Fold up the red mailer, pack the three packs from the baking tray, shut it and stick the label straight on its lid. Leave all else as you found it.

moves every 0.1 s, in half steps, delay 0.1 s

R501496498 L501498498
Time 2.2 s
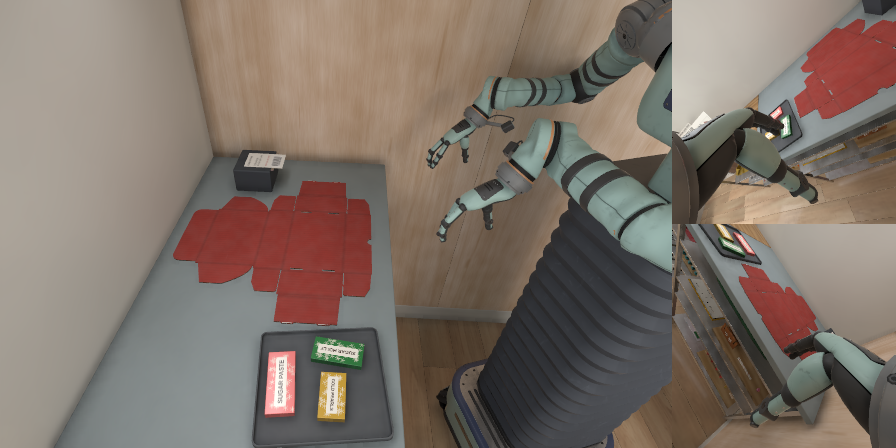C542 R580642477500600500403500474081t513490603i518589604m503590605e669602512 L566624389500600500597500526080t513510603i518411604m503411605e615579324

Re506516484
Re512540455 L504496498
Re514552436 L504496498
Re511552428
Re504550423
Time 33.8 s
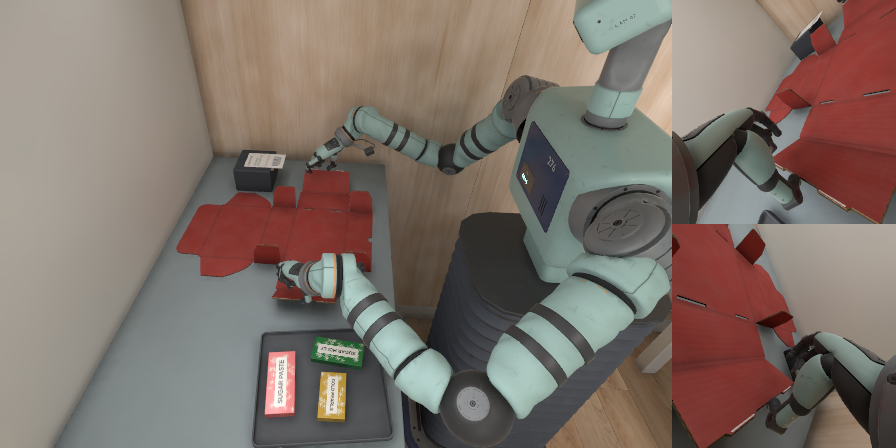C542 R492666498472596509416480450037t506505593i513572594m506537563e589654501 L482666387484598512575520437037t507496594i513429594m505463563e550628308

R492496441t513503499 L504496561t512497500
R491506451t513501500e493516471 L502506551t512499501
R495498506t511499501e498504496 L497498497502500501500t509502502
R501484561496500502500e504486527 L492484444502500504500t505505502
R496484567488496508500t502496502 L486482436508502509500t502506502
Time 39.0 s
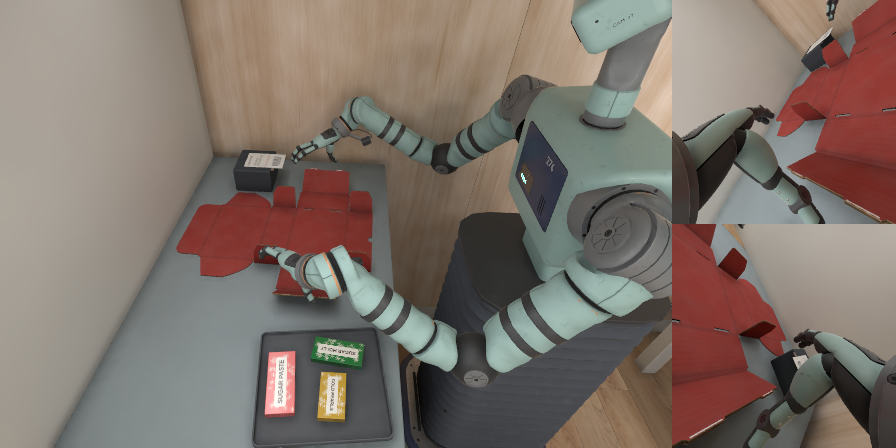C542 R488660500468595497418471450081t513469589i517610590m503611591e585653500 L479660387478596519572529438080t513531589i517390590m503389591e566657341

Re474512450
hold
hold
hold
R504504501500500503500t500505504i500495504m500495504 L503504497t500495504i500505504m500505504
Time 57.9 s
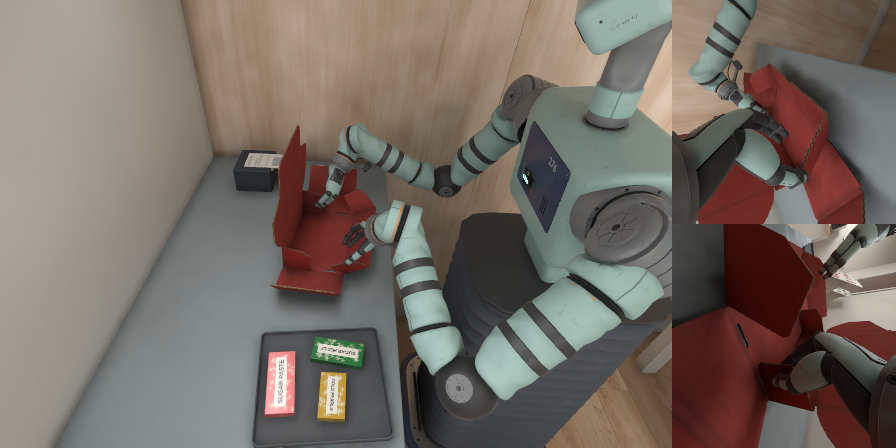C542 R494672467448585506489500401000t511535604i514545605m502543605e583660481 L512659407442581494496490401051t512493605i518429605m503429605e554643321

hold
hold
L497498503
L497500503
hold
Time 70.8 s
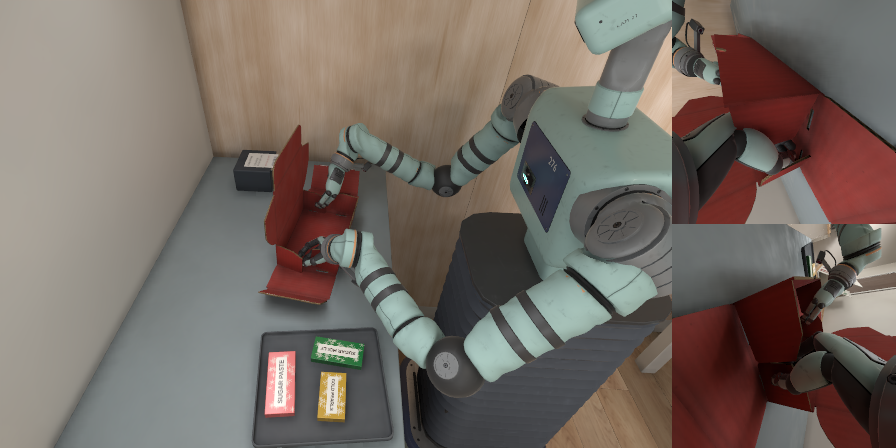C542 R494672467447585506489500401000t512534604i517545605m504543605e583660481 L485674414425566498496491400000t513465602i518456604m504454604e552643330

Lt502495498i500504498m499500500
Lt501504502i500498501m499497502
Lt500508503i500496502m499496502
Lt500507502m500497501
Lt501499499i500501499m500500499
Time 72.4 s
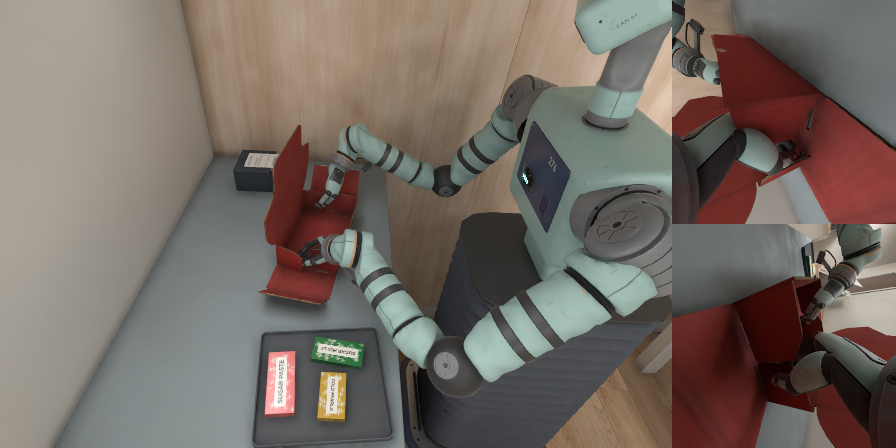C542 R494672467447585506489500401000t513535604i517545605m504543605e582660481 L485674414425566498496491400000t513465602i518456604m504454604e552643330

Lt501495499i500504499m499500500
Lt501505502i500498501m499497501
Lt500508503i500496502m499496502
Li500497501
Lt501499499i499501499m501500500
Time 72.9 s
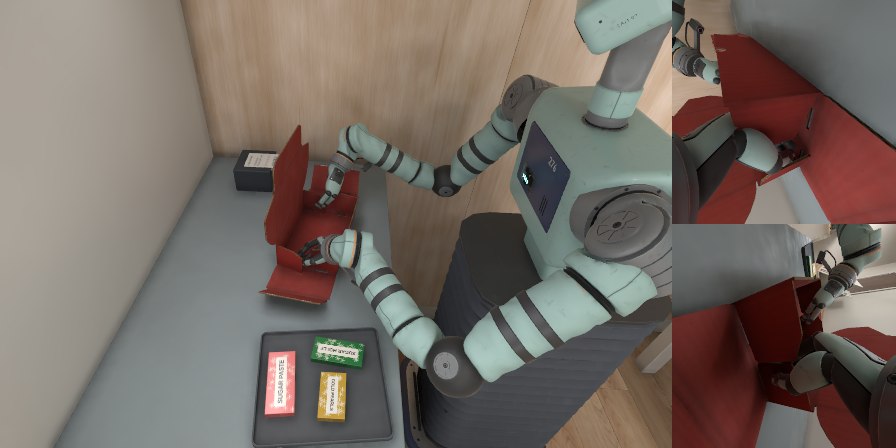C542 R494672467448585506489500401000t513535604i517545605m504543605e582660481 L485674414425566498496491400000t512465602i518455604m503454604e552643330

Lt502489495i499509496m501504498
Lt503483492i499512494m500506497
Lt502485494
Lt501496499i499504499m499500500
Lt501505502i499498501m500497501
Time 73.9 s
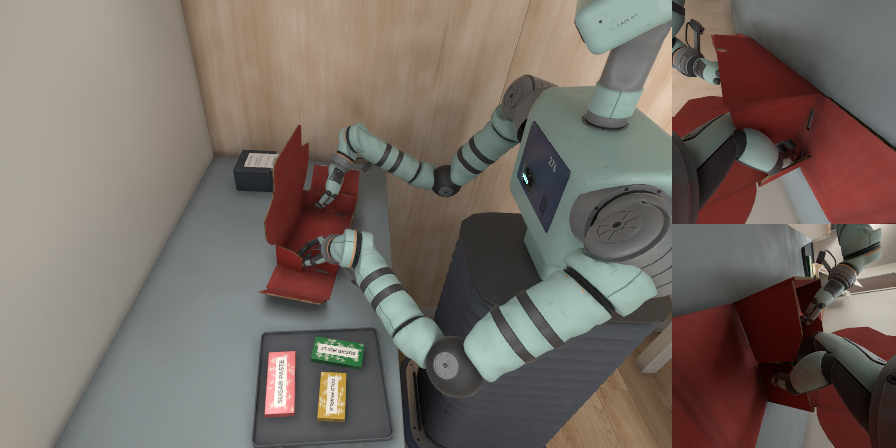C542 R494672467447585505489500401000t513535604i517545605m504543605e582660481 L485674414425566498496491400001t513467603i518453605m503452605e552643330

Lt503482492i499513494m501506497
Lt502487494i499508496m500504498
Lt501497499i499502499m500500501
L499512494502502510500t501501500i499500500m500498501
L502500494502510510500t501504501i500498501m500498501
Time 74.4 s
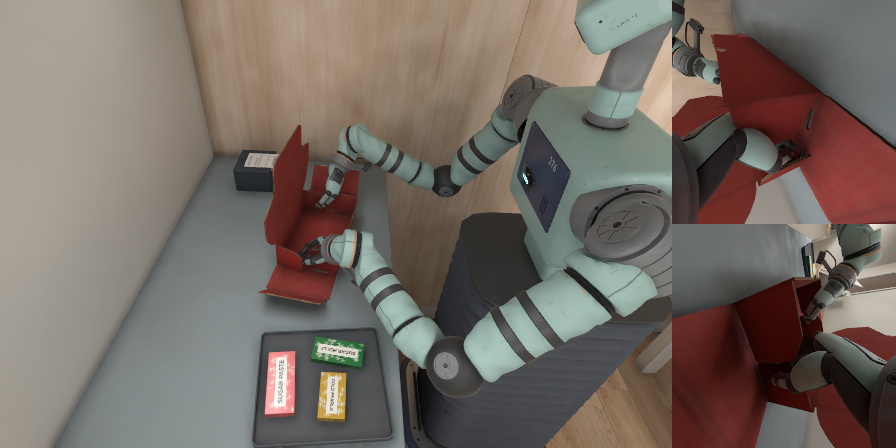C542 R494672467448585506489500401000t512535604i516545605m504543605e583660481 L485674414425566498496491400000t512461601i518457603m504456603e552643330

L506490492502516510500t500509502i501493501m499494501
L510490488t500512503i501490502m499492502
L516494487i500492501
L513496490502502504500t500515503i499490501m500491501
L509500492t500520501i499488500m500488500
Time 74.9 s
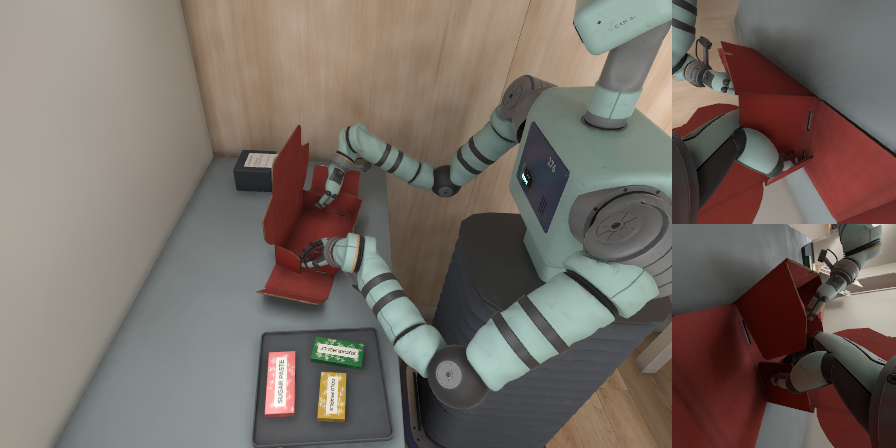C542 R494672467448585506489500401000t513535604i516545605m504543605e583660481 L487672412423563503489492401011t512472603i519447605m503448605e552642325

L506500492t501518500i499491500
L504500493t501513499
L504502493
L504502495t501503500
L503500497t500499500
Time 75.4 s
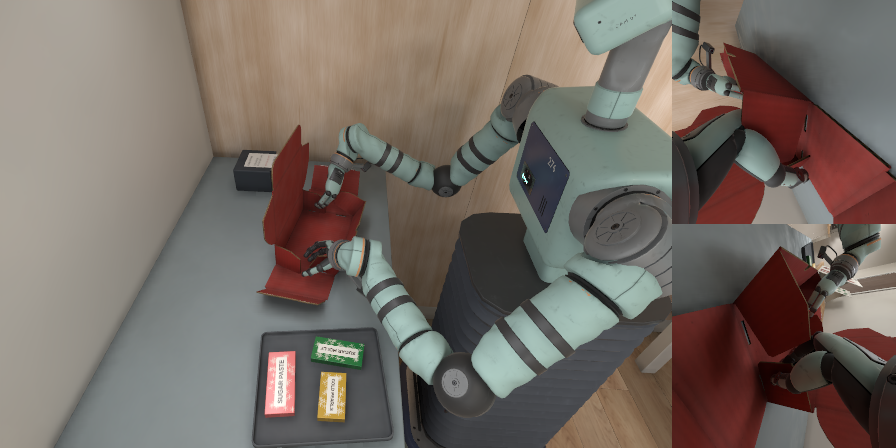C542 R494672467448585506489500401000t513535604i516545605m504543605e583660481 L489672410422563504488492401044t513493604i518437606m503436605e554642322

Lt500497500
Lt500495500
Rt505523489m500495498 Lt500494500
L496502502t500494500
L479502506500502500500t499495500
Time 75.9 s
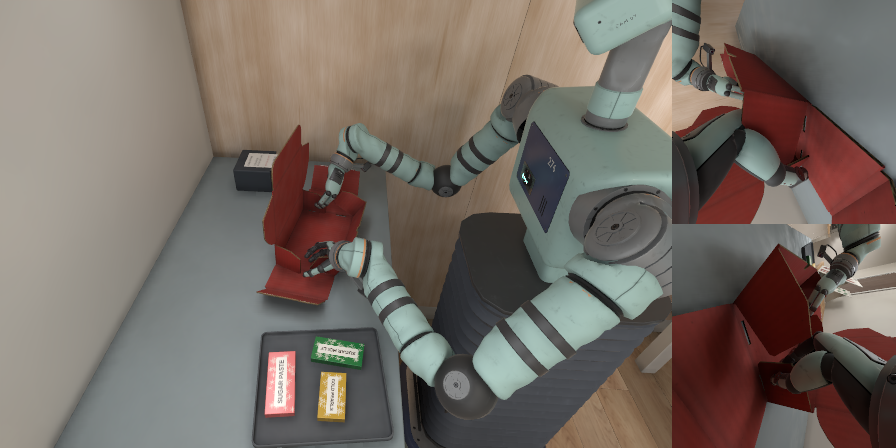C542 R494672467448585506489500401000t513535604i516545605m504543605e583660481 L489672409422563504488492401041t513490604i518437606m503436605e554643322

L465504510t499500501i500504500m500504500
L463508513502502501500i500506500m500505500
L467510514502502501500t500502500m500505500
L473512511t500496500i500501500m501500500
L480514509t500489498i500504498m500501499
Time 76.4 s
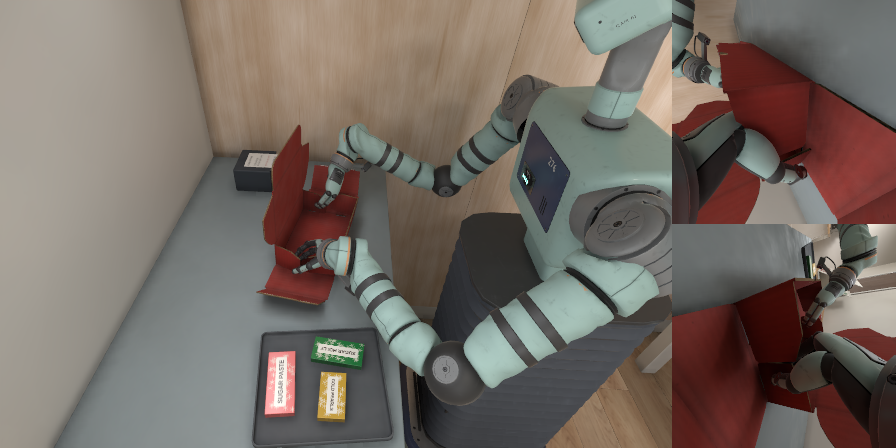C542 R494672467448585506489500401000t512535604i516545605m503544605e583660481 L482673412423563505487492401035t513488605i518442606m503440605e549639326

L487512510t501482496i500508497m500503498
L491512508t501485497
Lt501484496i499508498m500504499
Lt501485496i499506498m500503499
Lt502482494i500509498m500507499
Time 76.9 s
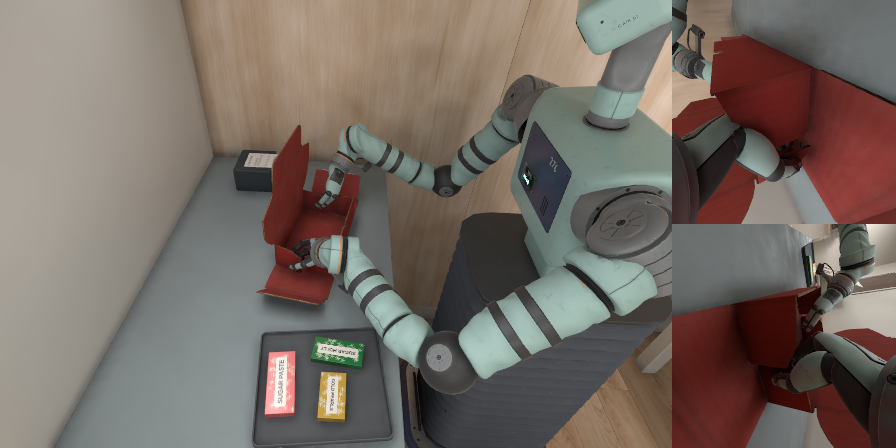C542 R494672467448585506489500401000t512535604i516545605m503544605e582660481 L480675414423564505487492401016t513476603i518450603m503444603e548638329

Lt501484495i500507498m500507499
Lt501486495i500506499m500506499
Lt501487496i500506499m500505500
hold
Li500506498
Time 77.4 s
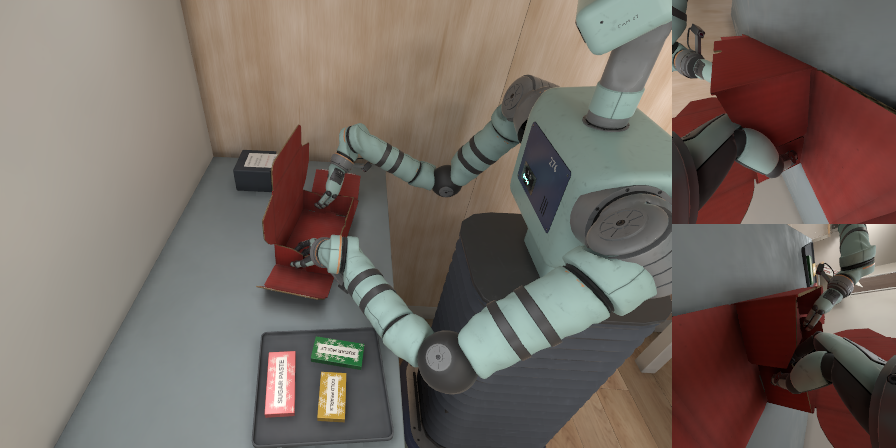C542 R494672467448585506489500401000t512535604i516545605m503544605e583660481 L480675414423564505487492401001t514468601i517457602m503452602e547638329

hold
Li499506497
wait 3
R499508502t504517493i501487494m500497499
R499504502t501505499i500496499m500499500
R499502502t500499500i499500500m500501500
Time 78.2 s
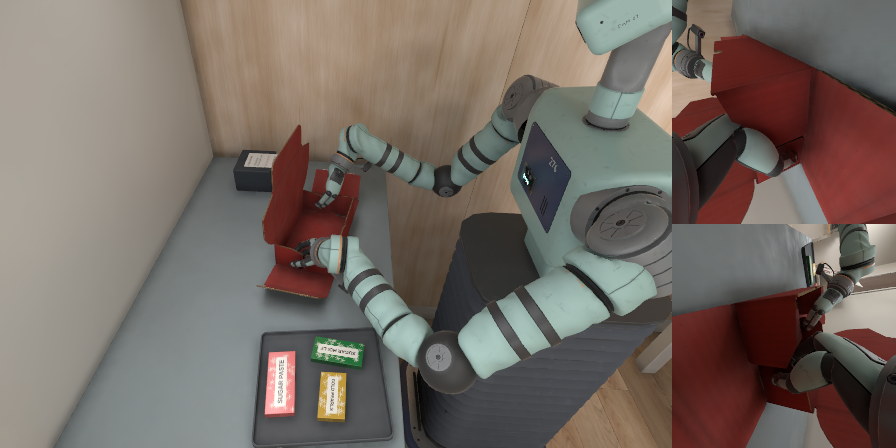C542 R494672467448585506489500401000t512535604i517545605m503544605e582660481 L480675414423564505487492401000t514468602i517457602m503454603e547638329

R499500502t500499500i498501500m500501500 Li500505498
R499496502t500498499i499502499m500502499 L494510501
R499488502t500502499i500499499m500499499 Lt501488495
R503464500497510503500t500498500i499502500m500503500
R507440498496520507500t500491500i500508500m500509500
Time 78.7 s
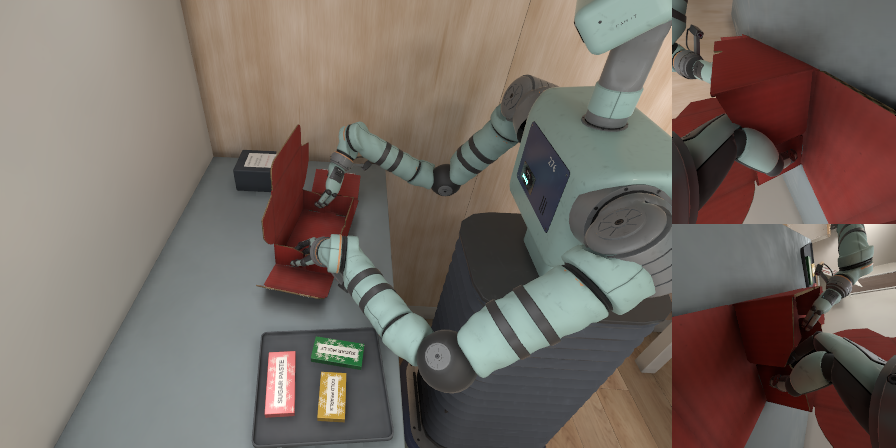C542 R494671468448585506489500401002t512532604i516547605m503545605e582660482 L480675415423564505487492401000t514466602i517456603m503454603e547638329

R510432501496526507500t500483499i501514500m500514500e506504492
R511438509492532504500t500497500i502503500m500503500e502502491
R512454523479542491500t500497500i502503500m500503500e501500498
R512470539468552479500t500499500i501503500m500503500e498498506
R513482547465560473500t500491500i500510500m500511500e498498506
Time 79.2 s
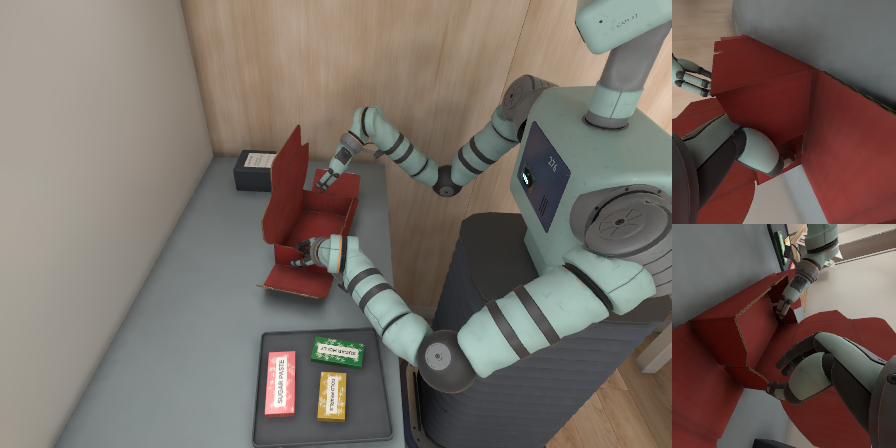C542 R497655470450586513462491408019t512523604i517555605m503554605e583660482 L480675415423564505487492401000t514466601i518455603m503454603e547638329

R513490547466564472500t500487500i500514500m500514500e499498504
R511498546469566472500i500510500
R511502546473568473500e498500493
R511504546475570474500e494502485
R513506544478570474500e492500494
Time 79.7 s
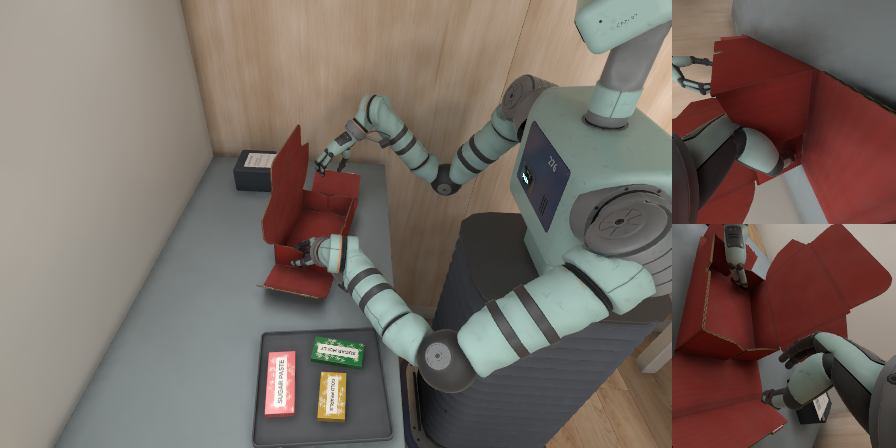C542 R501654483480598505414485452045t512511604i518569605m503569605e583660482 L480675415423564505487492401000t514466601i518455603m503454603e548638329

R513508544478570474500e496494515
R511508549478568474500e493492515
R514514558483552480500
R514528561489534488500
R513556544495518493500
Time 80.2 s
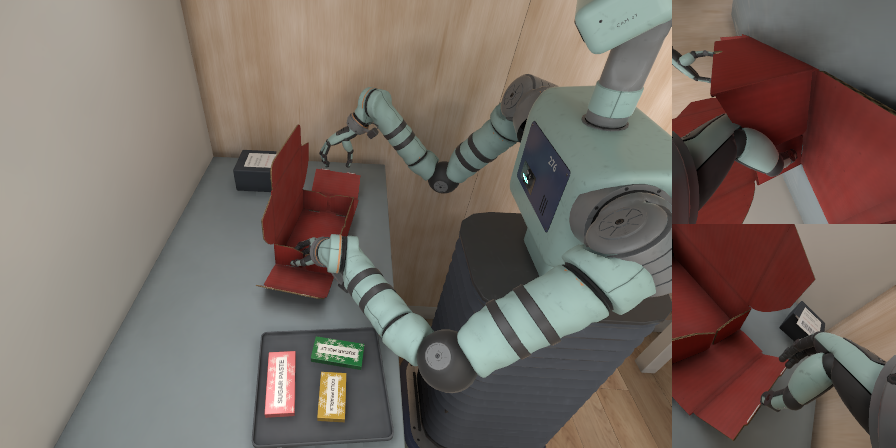C542 R506657497502599489401504512047t512510604i518569605m503569605e581659484 L480675415423564505487492401000t514466601i518455603m503454603e548638329

R505576519497506497500
R496554486489500504500
R489518460480498509500t500497500i500502500m500502500
R490494455486494520500t500492500i500508500m500508500
R494484464494488532500t500490500i500512500m500510500e543514502
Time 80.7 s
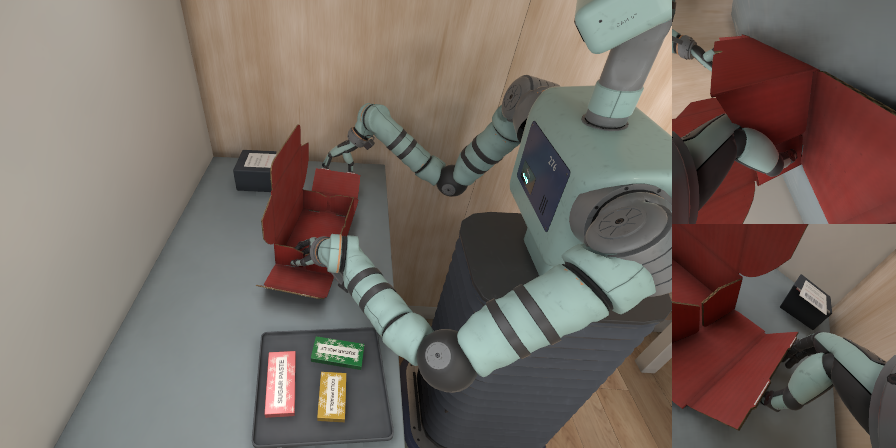C542 R506670498501598478402506519048t512509604i517570605m503570605e588662483 L480675415423564505487492401000t514466601i518455603m503454603e547638329

R497482469498484537500i500512499e552514507
R497482472499482538500i501508499e552512507
R496480471499482541500e552510507
R496480471499482541500i501502500
R496482471501482540500i501500500e540508492
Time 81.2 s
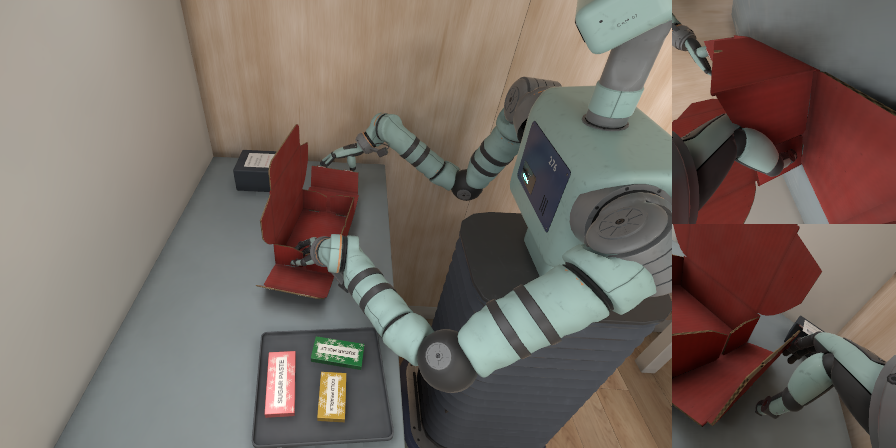C542 R505665490472593474404473505069t512500604i517583605m503579605e600665484 L480674415423564505487492401000t514466601i518455603m503454603e548638329

R494484469501482540500e542504506
R496484471499480541500i501498501
R496484471499480538500i501497501
R491486467504482532500
R489490460508480525500i501497500
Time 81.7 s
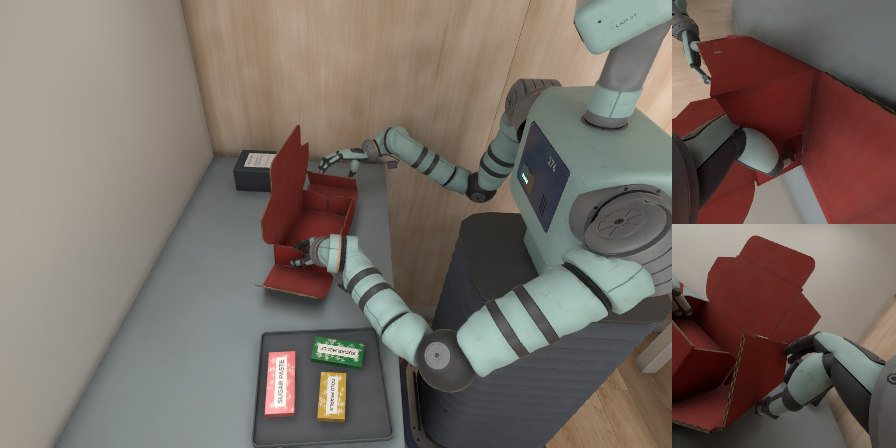C542 R503660482445577467421440490069t512499604i518583605m503579605e610666483 L479675415423564505487492401000t514466601i518455603m503454603e547638329

R484494450513476513500i500497500
R479496444517476504500t504505501m500497500
R478504448519474495500t507507501i500495500m500495500e462490515 Li499508496
R479508456520472488500t509508502m500498500
R478510464520472483500t511509502
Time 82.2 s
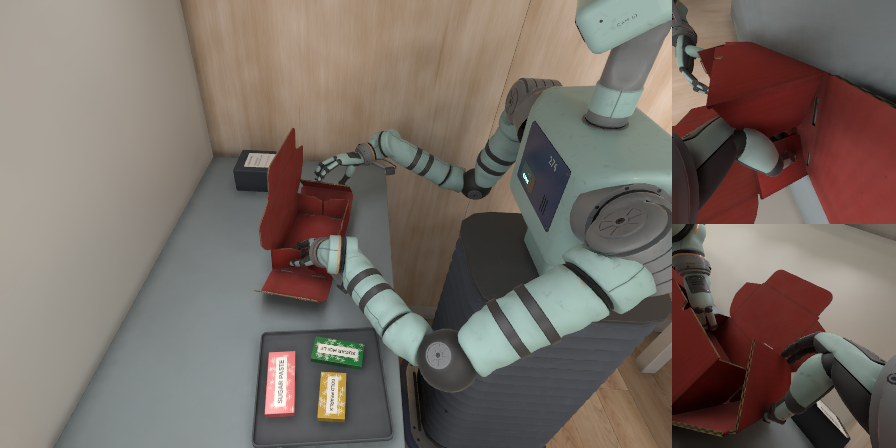C542 R500658471445576466432436465067t502499603i518579605m503577605e605665487 L479675414423563505487492401000t513467602i517455603m503454603e547638329

R477514468519472477500t512510502i500495500m500499500
R477518471519470474500t513511502m500498500
R479518472519472477500t513512502i499496500m501497500
R485518477523478485500t513514502i499496500
R490520484527482496500t512515502
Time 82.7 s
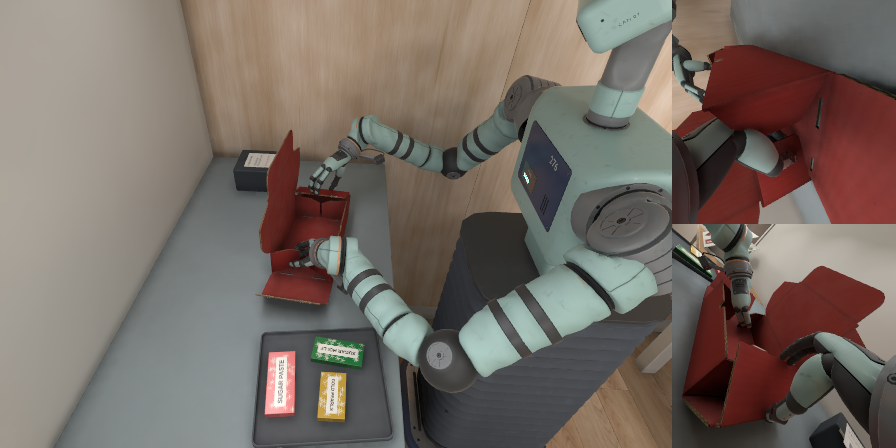C542 R496659465470592474435461435062t500499602i518573605m503575605e589655499 L479675414423563505487492401001t513468602i516455603m503454603e547638329

R490520487528484500500t511517502i500497501m500498500e478492498
R493520486528484500500t509519501i500497500e478494495
R492520488528484500500t508520501i500496500m500498500e478492498
R492522491530484499500t507522501i500495500e480490499
R491526495530484499500t506523500i500495500e480492496
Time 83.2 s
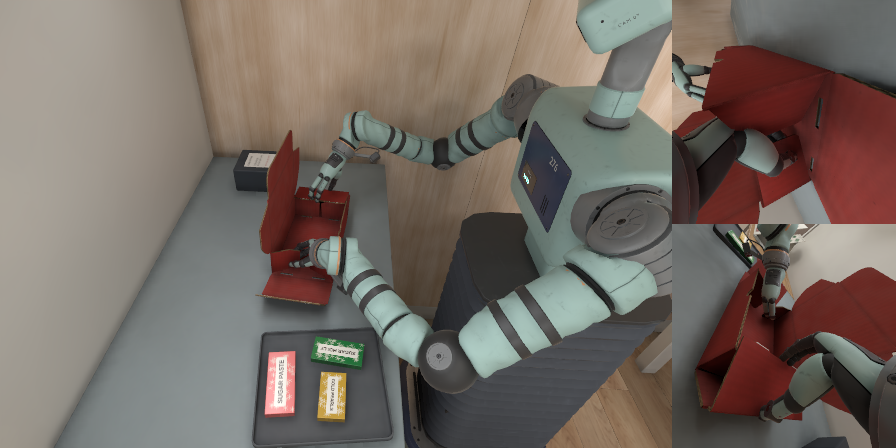C542 R496661464474597498445484418063t507497604i517570605m503574604e582650502 L479675414423563505487492401001t513468602i516455603m503454603e547638329

R487528500528484500500t505525500i500496500m500496500
R489530501523484504500t506528499i500494499m500494499
R489526501519484508500t506528499
R490524502510484513500t507529499i500495500m500496500
R490524502502484517500t505531498i500497500 Lt502486494
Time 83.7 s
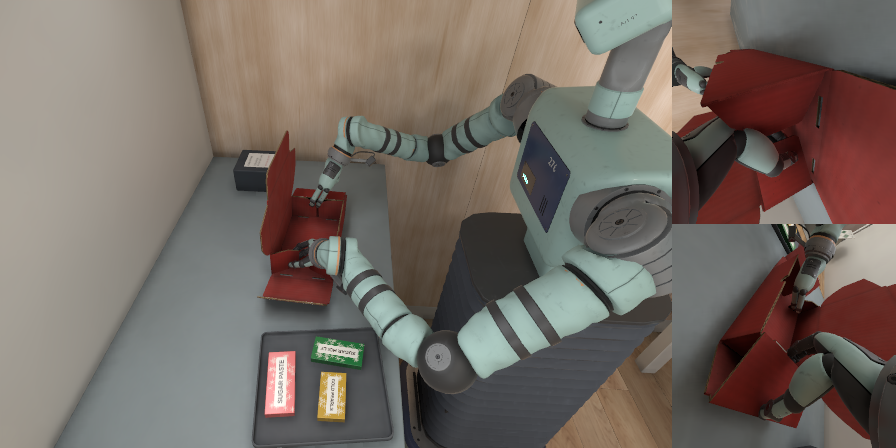C542 R494666466470593521458506410055t508498604i517563605m504568604e578648502 L479675414423563505487492401001t513468602i516455603m503454603e547638329

R491526505499484520500i500495499
R492528506496486523500t504534497i500493499m500497500
R494522508494488529500t504526495i500489498m500493499
R504514508494490532500t503518495i500488497m500489498
R505508509495494525500t503513496i500488497m500489498
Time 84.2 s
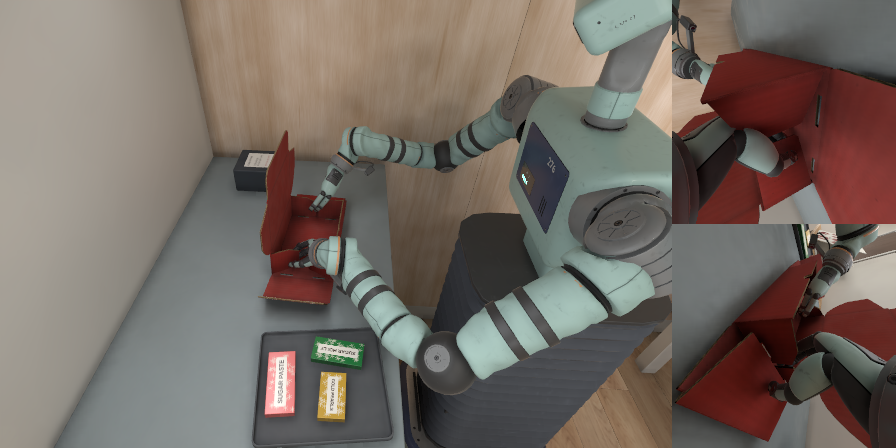C542 R492671466449585515470499405022t512527602i517559604m504565604e586653501 L479675414423564505487493401001t513468602i516454603m503454603e547638329

R504504508497498513500t502511497i500489497m500491499
R501504506501498506500t502509497i500489497m500493499
R501502506502498504500t502508497i500489497m500492499
R501502506499500504500t502509496i499488496m500492498 Lt501488495
R502504507499500504500t502510496i499487496m500491498 Li501509496
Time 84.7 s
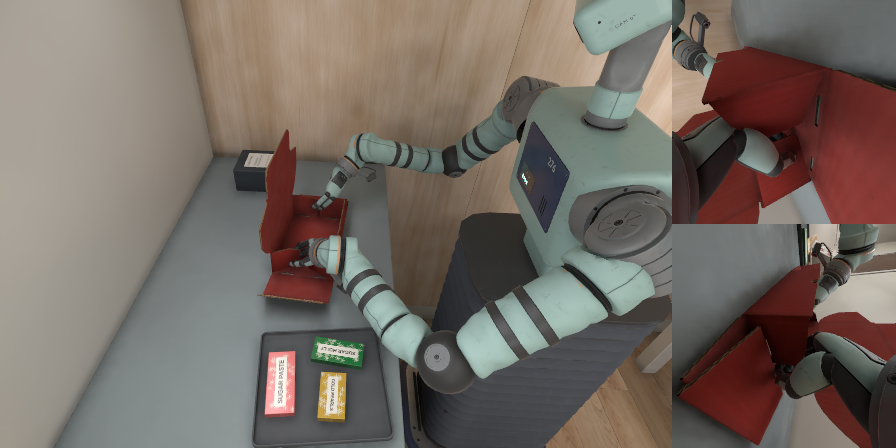C542 R492672467438578511474493404000t513540599i518551603m504554604e592656500 L479675414423564505487493401000t513467601i516454603m503454603e547638329

R502504507501500506500t502513494i499487495m500491497
Rt503514493i500487495m500490497e506506492
R499504507502500501500t503514493i500486495m500489496
R499506507500500500500i500486494
R498510509t502512494i500487494m501489496
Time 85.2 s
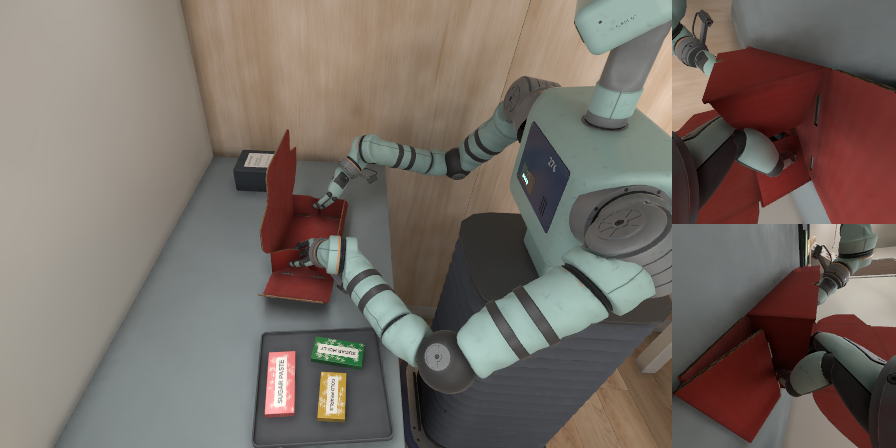C542 R493672467434575510475492403000t514543598i517547603m503553605e594657499 L479675414423564505487493401000t514467602i517454603m503454603e547638329

R496512507
R496514507i499486494m501488496
R498518509503502497500m500487495
hold
R496518507504504498500m501488495
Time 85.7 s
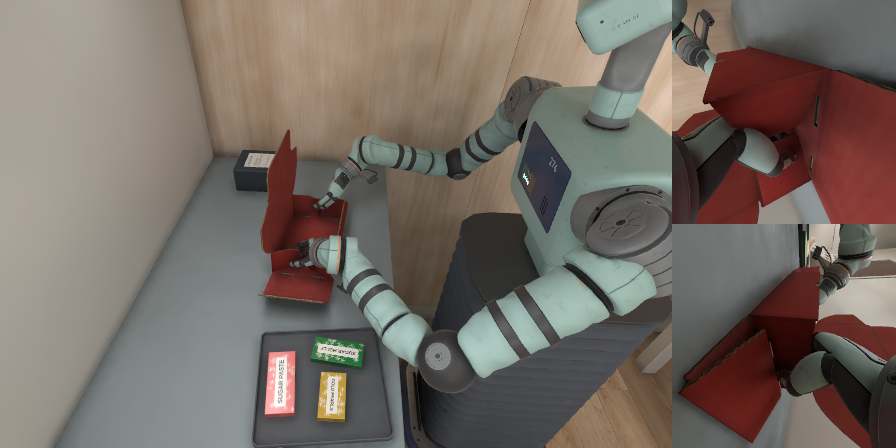C542 R493673467434575510476491403000t512544598i517547604m503553605e594657499 L479675414423564505487492401000t514467602i517454603m503454603e547638329

R495518509505504497500
R494518508
R494518508
Lt502489495
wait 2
Rt504510496 L498508490500496503500
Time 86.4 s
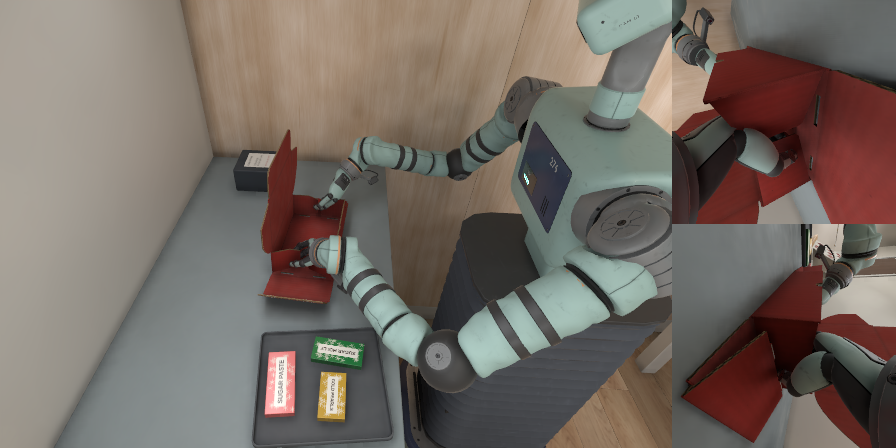C542 R493673467434575511475492404000t511544598i516547604m504553605e594657499 L479675414423564505487492401000t514467601i517454603m503454603e547638329

Rt504509496i501486494m499489496 L494508479500490503500
Rt504508497i501487495 L492508475499488504500
Rm500489496 L491508474501490506500t501491497i499510496
Rt504507497i498489495 L493510481501494506500
Rt503505498i498492496m500492497 L492514491i499511495
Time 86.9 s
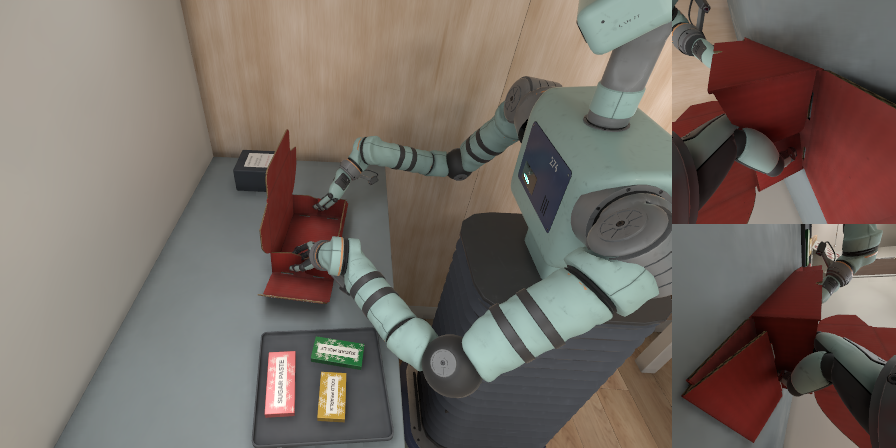C542 R493673467434574511475492404000t511544598i519546604m503553606e594657499 L479675410424565499495492400000t516464600i518454603m503454603e549640328

R494514508t501502499i500497499m500497499 Lt499492497m500501499
R492508509t500499500i501500500m500501500 Lt499490496i500508497
R494504508t500498500i501501500m500501500
R495500506t500497501i501501500m500501500
R493496505t500495502i501501500m500502500
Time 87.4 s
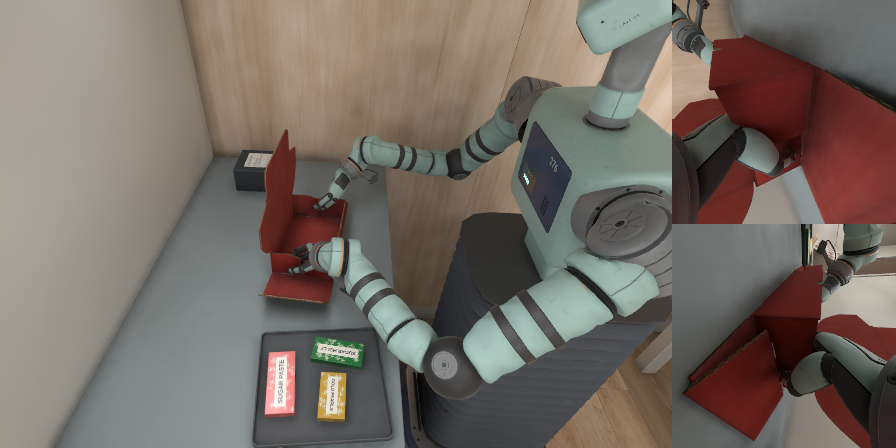C542 R493673468435575512474493404000t510545597i519549605m503555606e594657499 L478675409424565498496492400000t515465601i517455603m503454602e549640327

R495488503
R495460496501496493500t500481505i500509500m500507499 L494514495
R495434488500492487500t501471506i499513500m500510499e457470524
R494424485500492484500t503467505m500507500e448462525
R495426488496498483500t504477503i499502501m500497500e450458526
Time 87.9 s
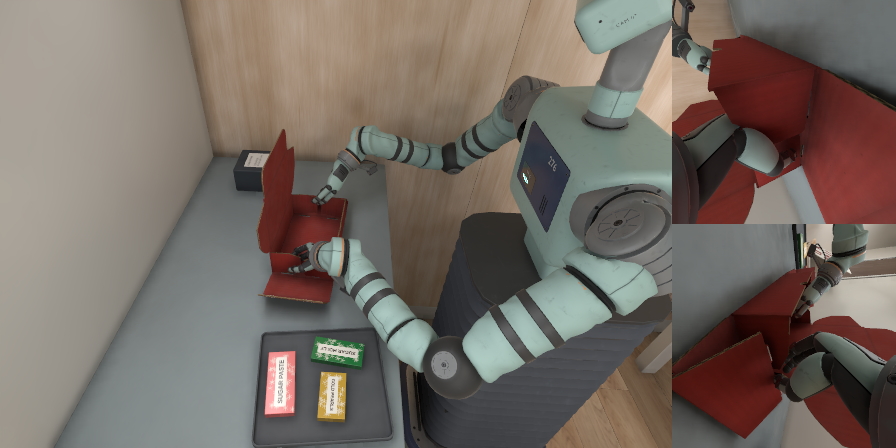C542 R493665467438578510477494403017t511529602i519556605m503562605e589653503 L478675409424565498496492400000t514465601i517455603m503454602e550640327

R494440508485518477500t502492501i499503501m500499500e465464523
R493456528473538473500t500499500i499506500m500503500e480474517
R492468538469550472500t499502500m500506500e492480516
R494474542471554473500t499503500i500503500m500503500e494484516
R499484541472558474500t499500500i500504500m500503500e503492513
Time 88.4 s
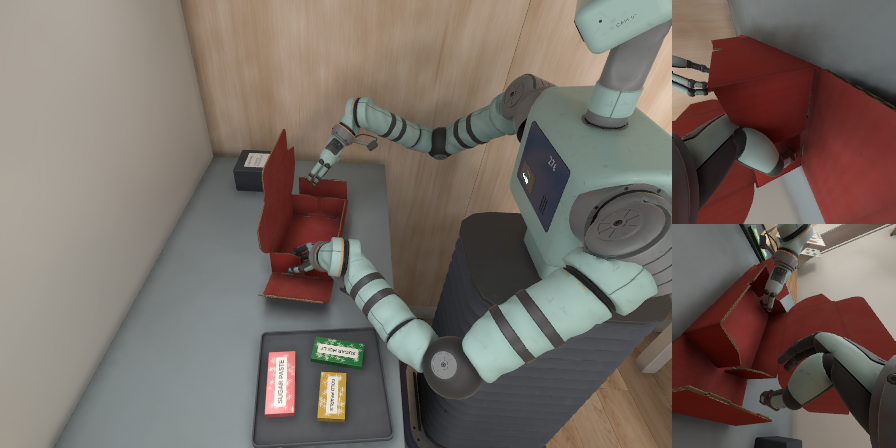C542 R492651471458591507454485413044t513510604i518566605m503566605e581645508 L478675409424565498496492400000t514465601i517455603m503454602e550640327

R502494538476560475500t500499500e508498509
R505500535480562478500i500502500m500502500e509498508
R506502536480562478500e509498505
R506500536480562478500e505498504
R506502536480562478500
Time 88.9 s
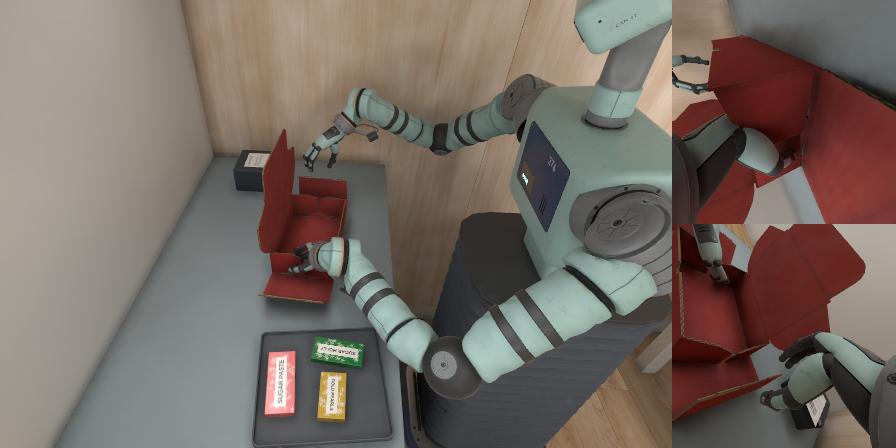C542 R494650482483599501411485456047t513510604i518569605m503569605e582643511 L478675409424565498496492400000t514465601i517454603m503454602e550640327

R506502536480564478500
R506500534481558479500
R503500521489536488500
hold
hold
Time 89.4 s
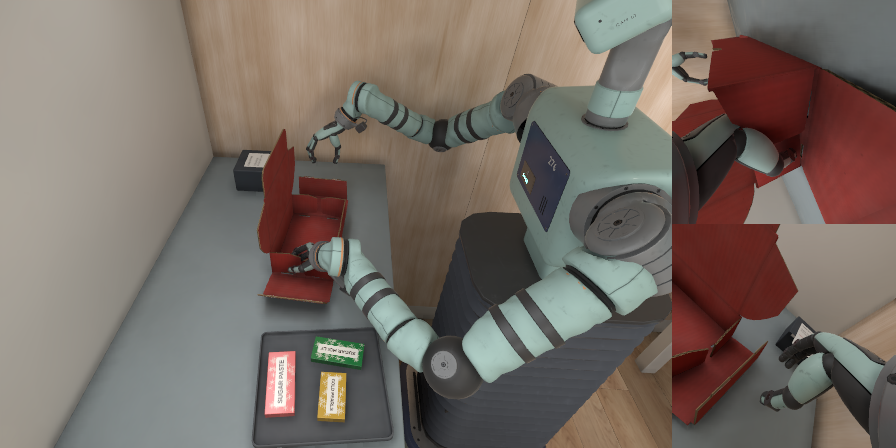C542 R496651491499599488400499507047t513510604i518569605m503569605e582641513 L478675409424565498496492400000t514465601i517454603m503454602e550640327

hold
R498498496500500500500
R498502496497502500500t500499500i500501500m500501500
R500520497484508507500
R502540501472516515500
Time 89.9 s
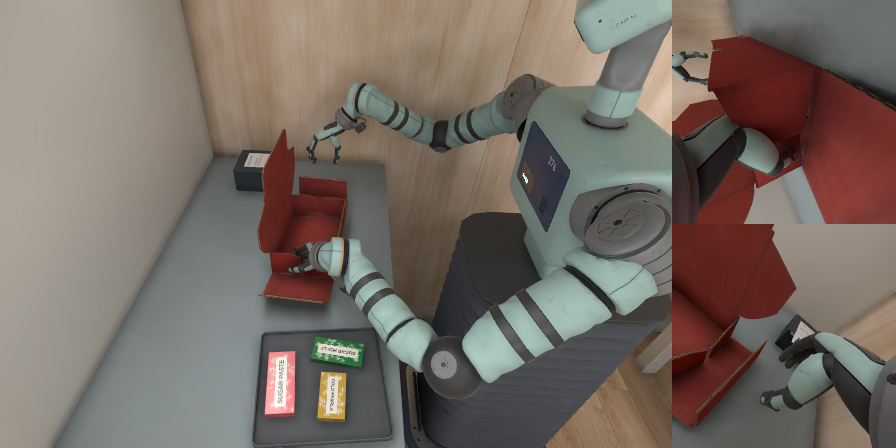C542 R496651491497599485400499510048t513509604i518570605m503569605e582642513 L478675409424565498496492400000t514465601i517454603m503454602e550640327

R503550503465522517500
R502552501463522519500e553556455
R501556498465520517500
R501562493467516514500
R499568486468508510500
